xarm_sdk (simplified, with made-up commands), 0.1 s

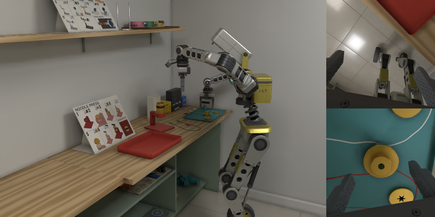R 219 -538 70, -1 0 -100, -96 27 0, 85. L 428 232 386, 0 0 -100, 0 -100 0, 110. Base. Camera 455 2168 757, 4 -97 -25, -100 -4 -1
right.set_servo_cartesian([218.8, -537.6, 69.9, 179.7, -0.2, -105.5])
right.set_gripper_position(655)
left.set_servo_cartesian([427.5, 232.1, 385.5, 180.0, 0.0, 0.1])
left.set_gripper_position(850)
base.move(0.0, 0.0, 0.0)

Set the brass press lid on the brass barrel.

right.set_servo_cartesian([217.8, -537.6, 56.2, 179.7, -0.2, -105.5])
left.set_servo_cartesian([427.6, 232.0, 385.5, 180.0, 0.0, 0.1])
